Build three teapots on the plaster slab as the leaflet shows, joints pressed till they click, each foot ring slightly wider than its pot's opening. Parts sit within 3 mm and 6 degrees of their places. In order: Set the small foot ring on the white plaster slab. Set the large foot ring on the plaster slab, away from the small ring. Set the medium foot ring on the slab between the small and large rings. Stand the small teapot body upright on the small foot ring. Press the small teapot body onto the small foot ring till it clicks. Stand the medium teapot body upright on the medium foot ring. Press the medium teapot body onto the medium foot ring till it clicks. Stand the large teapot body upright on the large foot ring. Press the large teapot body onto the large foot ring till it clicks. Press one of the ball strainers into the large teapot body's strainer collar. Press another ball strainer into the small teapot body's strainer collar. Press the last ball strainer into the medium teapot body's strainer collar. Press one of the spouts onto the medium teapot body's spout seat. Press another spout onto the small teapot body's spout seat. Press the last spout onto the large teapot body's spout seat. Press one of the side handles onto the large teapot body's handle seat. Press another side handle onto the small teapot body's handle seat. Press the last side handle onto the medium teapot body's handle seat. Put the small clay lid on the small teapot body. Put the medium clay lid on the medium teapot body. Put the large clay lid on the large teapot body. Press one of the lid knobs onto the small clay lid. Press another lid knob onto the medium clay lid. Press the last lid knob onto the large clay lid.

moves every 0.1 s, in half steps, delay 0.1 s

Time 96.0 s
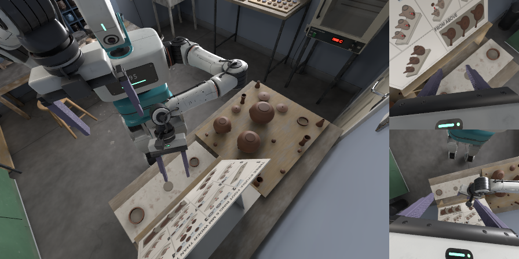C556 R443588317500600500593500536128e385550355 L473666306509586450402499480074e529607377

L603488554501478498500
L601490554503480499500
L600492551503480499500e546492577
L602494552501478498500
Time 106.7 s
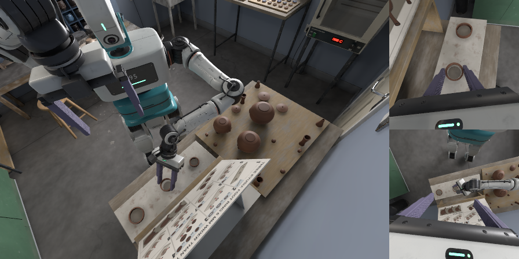C556 R443588317500600500593500536128e385550355 L453695304479586454411502545056e528630378

L500516500
L503510499501500498500
L505504498
L505502498502500501500
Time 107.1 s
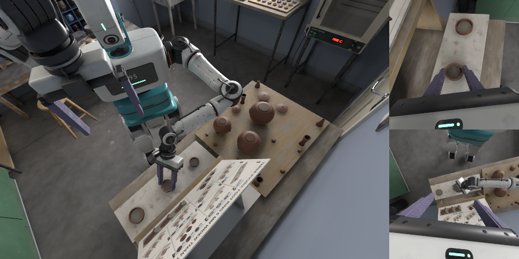C556 R443588317500600500593500536128e385550355 L453699305483586452411507545056e527632377

L504502497504500506500
L500504500504500511500
L500506500503500508500
L500506500502500505500
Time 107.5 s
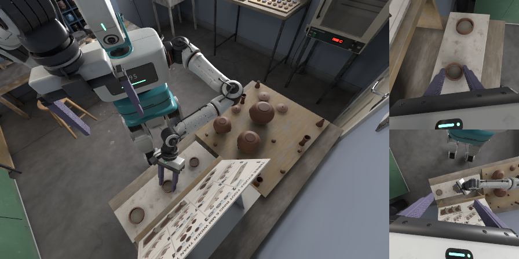C556 R443588317500600500593500536128e385550355 L454700304479586454411503545056e528632378

hold
L500504500
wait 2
L500502500
L500500500500500500511
L500498500
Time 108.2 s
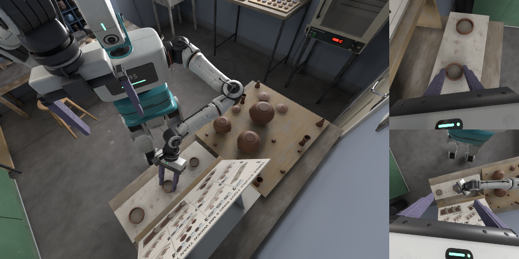C556 R443588317500600500593500536128e385550355 L454700304477586455411500545056e529633379

hold
hold
hold
hold
L501492503
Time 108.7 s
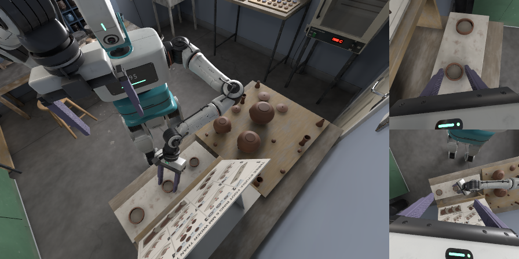C556 R443588317500600500593500536128e385550355 L454700304477586455411500545067e529633379

L500482504
L502472505
L508466511502500501540
L529456533509494500540
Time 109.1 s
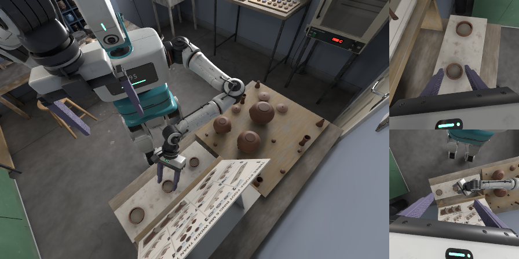C556 R443588317500600500593500536128e385550355 L454695305477586455411500545067e530631379

L552446555517490497540
L565452568524486496540
L573464576527484495534
L577472580529482494500
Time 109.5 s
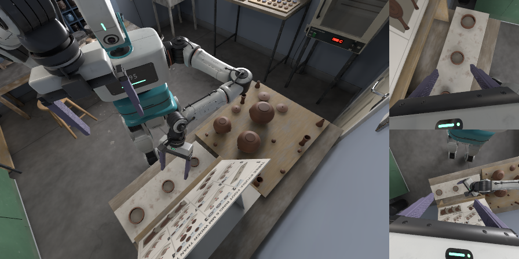C556 R443588317500600500593500536128e385550355 L463686316481591463408497539102e537623385

L578476583531482495500
L578480583531482495500e533470548
L578480583531482495500
L580482584529482494500
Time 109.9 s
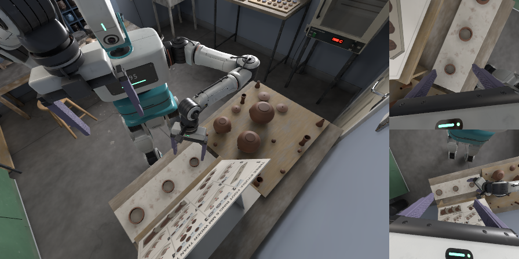C556 R443588317500600500593500536128e385550355 L482680335489598483403493523114e544617396

L579486586529482494500
L579488586531482495500
L579490586531482495500
L579492586531482495500
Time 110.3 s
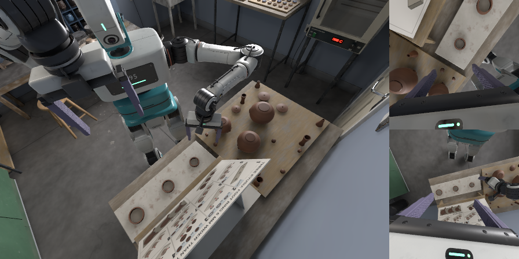C556 R443588317500600500593500536128e385550355 L499677354494600503401493509114e550615408

L579494586531482495500e512490554
L577502585531482495500
L575508581529482494500
L556520564525486494500
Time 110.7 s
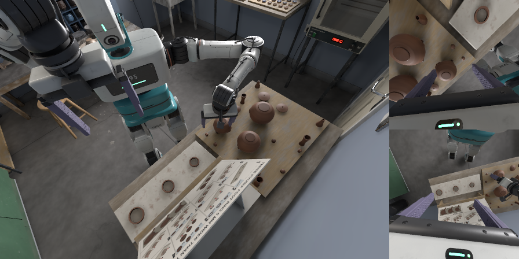C556 R443588317500600500593500536128e386550355 L516676372495597524400496494114e553614421

L535526543518490495500
L515518520
hold
L500500500
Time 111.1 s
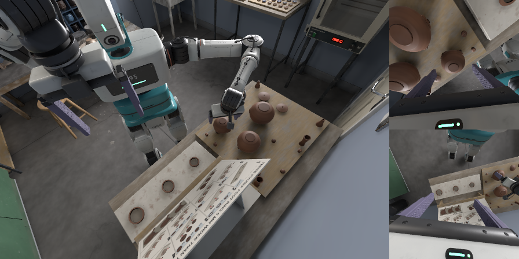C556 R443588317500600500593500536128e386550355 L522680380495594534401500487114e554616427

hold
L502504501
L503524504
L503544508503498499500
L500552509
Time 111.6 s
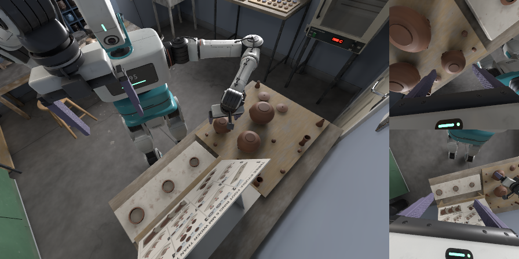C556 R443588317500600500593500536128e386550355 L523682381496594534401500488114e554616427

L498552508500500500500
L499544506
L499536506
L500526504
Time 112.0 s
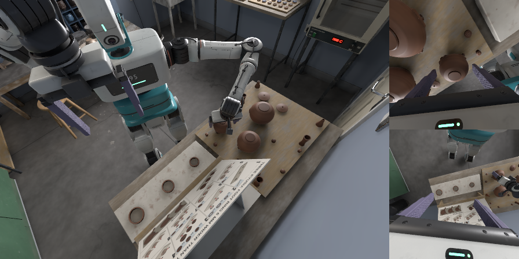C556 R443588317500600500593500536128e386550355 L523693382496594535401500487114e554619428

L500518504
hold
L500504500
hold
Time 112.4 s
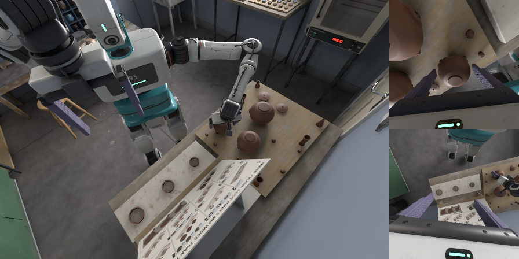C556 R443588317500600500593500536128e386550355 L523697383496594535401500487114e554621428

L498500499500500500460
L498498499500500500460
L500500500500500500460
L500500500
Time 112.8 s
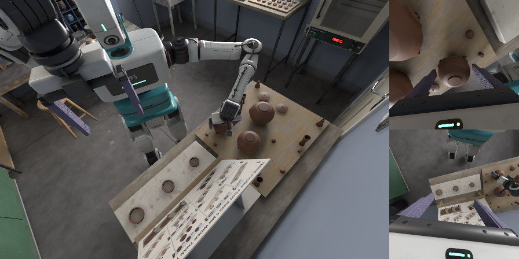C556 R443588317500600500593500536128e386550355 L522697383496594535401500487114e554621428

L500500500500500500460
L500500500500500500490
L500500500500500500490
L500500500500500500490
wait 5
R501514498508498493500 L500490500
R504528495517496483500e454506461 L500478500
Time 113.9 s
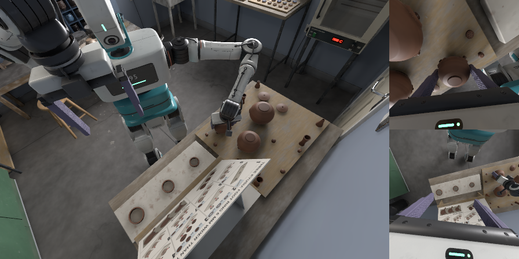C556 R443588317500600500593500536128e386550355 L522697383496594535401500487095e554621428

R503538493522494477500e439518441 L499464497
R503542493523492475486e437528437 L497456496500502500500
R505544494523492473500e442532444 L490450489491502505500
R507544494526492472500e448534451 L479448479481504509500
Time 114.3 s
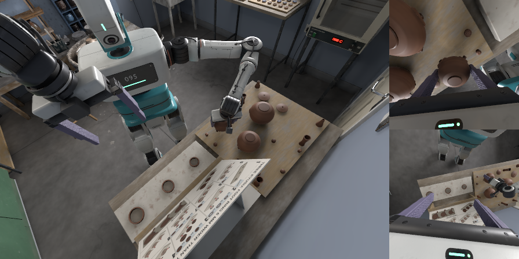C556 R444595315515598515590481539128e374554344 L522691383496594534401500488095e554619429

R505544494526492472500 L470452470472506513500
R503544493525494474500 L464458463467506513500
R505544494525494474500e458558447 L460462459466506515500
R505542494525492474500e463566447 L459462456466506515500
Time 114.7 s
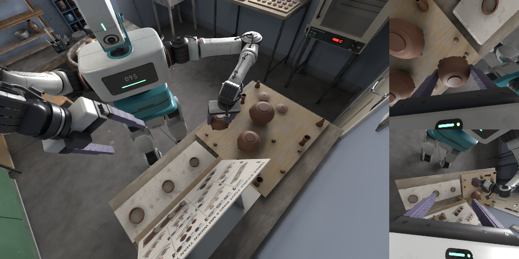C556 R445605314532588534581456538114e364562334 L516681377489598515401490492095e554616435

R502542490523492473500 L457462456466506517500
R504540491523494473500 L456464457466506517500
R503540493525494474500 L454466457466506515500
R503540493525492474500 L455466455466506515500
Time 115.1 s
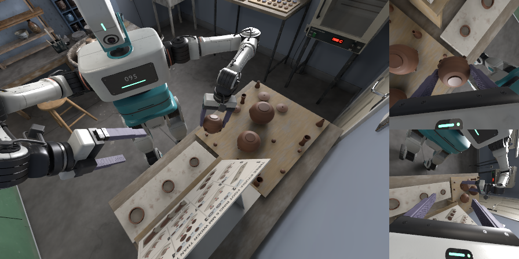C556 R446614312546572552568434531114e357576323 L507673367478597490403478501095e554615441

R502540490525492474500 L455466455466506517500
R502536490523492473500e495578473 L454466457466506517500
R501530494519494478500e498574477 L456464457466506515500
R500522496515496487500e500558485 L454464457465506514500
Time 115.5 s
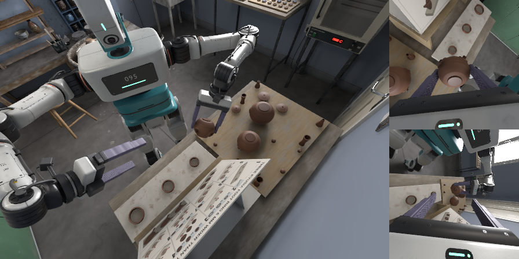C556 R447623310555551566552417521114e355592317 L497665357466588468406468513095e553615446

R499510497508498493500 L453464458465506514500
L455466459466506515500
R500500500 L453464458466508517500
L454464457464506516500
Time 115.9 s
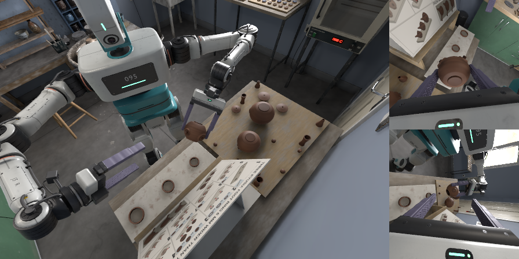C556 R447626310557542571545412516114e355600314 L487658348455573448411464526095e553616448

L455464459465506514500
R500500500 L452464460466506515500
L453464458466506517500
L455464459466506517500e506506474
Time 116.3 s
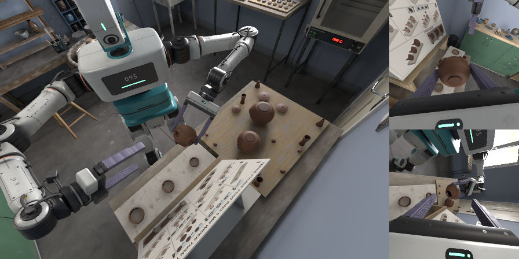C556 R447625310557542571545412516114e355600314 L478651340446555436416462539095e553617447

L454464461465506514500
L455462459465506514500
L456464462466506515500
L455464464466506515500
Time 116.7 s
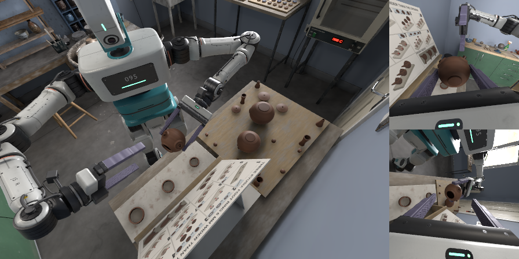C556 R447626310557542571545412516114e355600314 L468643331438530427422465552095e554620439

L452464466464508516500
L458464467466506515500
L469470472473504511500
L479478479481502509500
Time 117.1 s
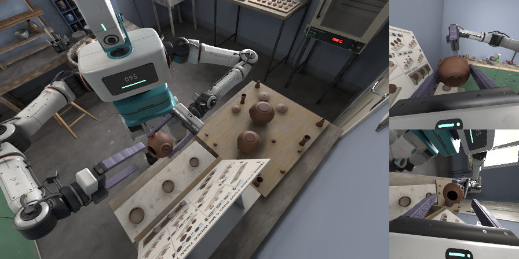C556 R447626310557542571545412516114e355600314 L457635322432500427430473566095e551636428

L489488490489500506500
hold
L500500500
hold
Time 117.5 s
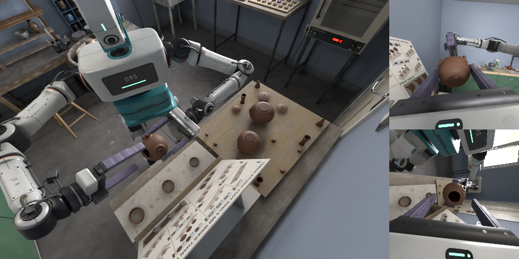C556 R447626310557542571545412516114e355600314 L454632319431490428431476569095e548644425

R503502504
R516510518499500502500
R528520535498498504500
R533524542e502516496
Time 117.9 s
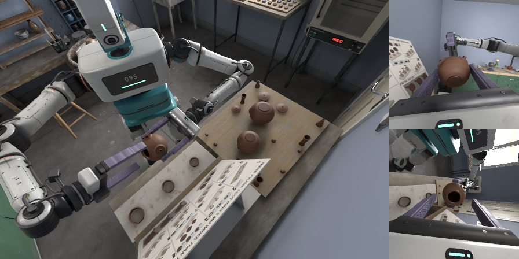C556 R448627311557543571546413516114e355600314 L454632319431490428431476569095e548644425

R532524539
R527520532
R522516528
R517512521
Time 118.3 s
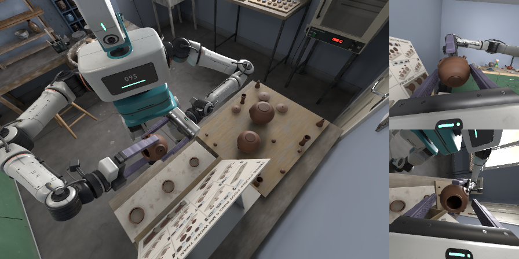C556 R454631319555544571547413517114e355603314 L454632319431490428431476569095e548644425

R511508514
R504504506
hold
R500500500
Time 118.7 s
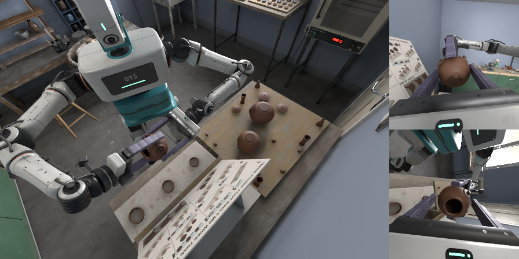C556 R457633323555544571547413517114e356604314 L454632319431490428431476569095e548644425

R500500500498500499460
R500500500498500499460
R500500500500500500460
R500500500500500500460
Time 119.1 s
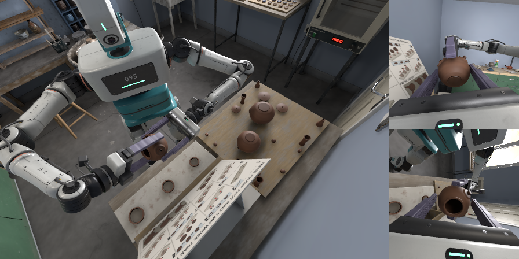C556 R458634323556544571546413517099e355604314 L454632319431490428431476569095e548644425

R500500500500500500460
R500500500500500500490
R500500500500500500490
R500500500500500500490
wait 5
L498500499500502500519
hold
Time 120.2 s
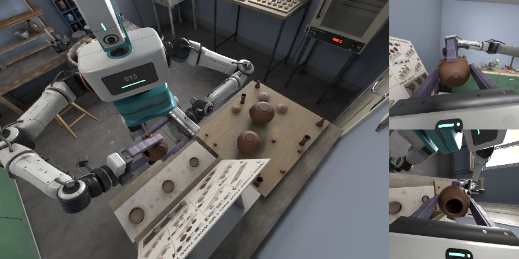C556 R458634323555544571546413517093e355604314 L454632319431490428431476569095e548644425

R500500500
hold
R498498499 L502502501
R493498492 L509502509
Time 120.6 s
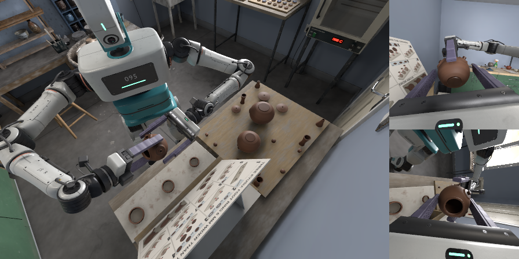C556 R457634323555544571547413518093e355604314 L454632319431490429432476569114e549643424

R483496483 L517502517
R471494471 L529504529
R466494464 L534504536
R476496476 L523502526
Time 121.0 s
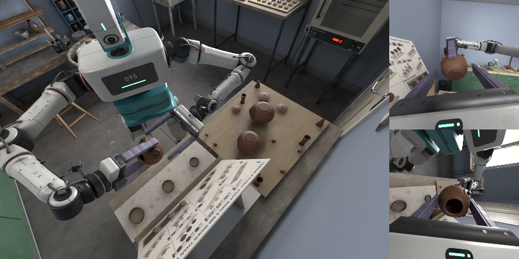C556 R453633318556544571547413517093e354604314 L458633323431490428432476569114e551638429

hold
R500498500
hold
hold
L500500500
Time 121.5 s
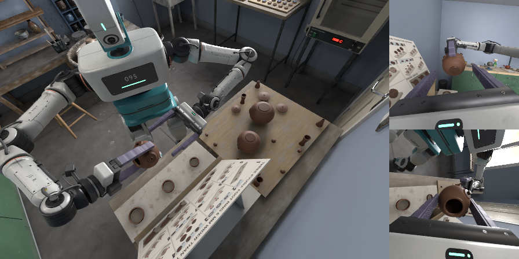C556 R451633316555544571546413518093e354605314 L460633325431490429432476569114e552634434

R505508503495498502500 L514508504504498497500
R515526509486496507500e518484500 L536520512509496491500
R525542516479492512500 L559528521513496486514
R533550520474492514500 L577532525517494483500
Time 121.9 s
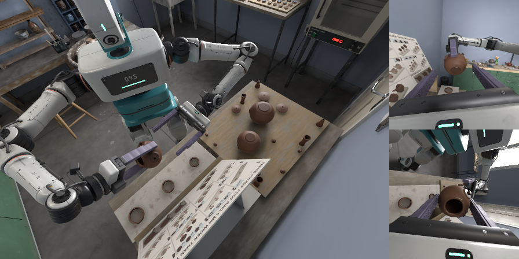C556 R453637317552551569549416525093e355603314 L465636327432496427430476567114e553630437

R536554521472492513500 L583536525517492482500e495450573
R536554521471490515500 L584536528517492482500
R538554522471490515500 L585538531519492482500
R540556523471490515500e556472508 L589538531520492481500
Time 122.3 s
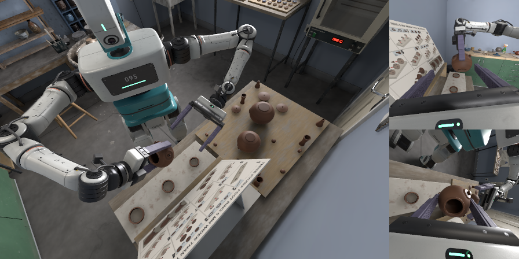C556 R461649322540570559555430545093e364599314 L483643333437515424423478560128e552618452

R540558523468490516500 L593542532521492479500
R541556521468490516500 L597542534521492479500
R543556522468490516500 L598542535523490480500
R542556519468490516500 L598540535521490479500
